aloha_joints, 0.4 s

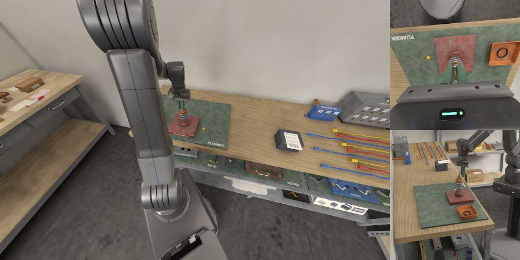R joints 22 29 92 0 59 18, 448 -229 201, 0 0 -100, 64 77 0, 11. Torso joints 532. Base. Camera -101 -36 708, 56 -29 -77, -46 -89 0
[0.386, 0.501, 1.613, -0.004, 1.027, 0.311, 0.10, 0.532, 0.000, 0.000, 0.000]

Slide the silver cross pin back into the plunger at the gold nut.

[0.392, 0.519, 1.583, -0.002, 1.037, 0.303, 0.07, 0.532, 0.000, 0.000, 0.000]
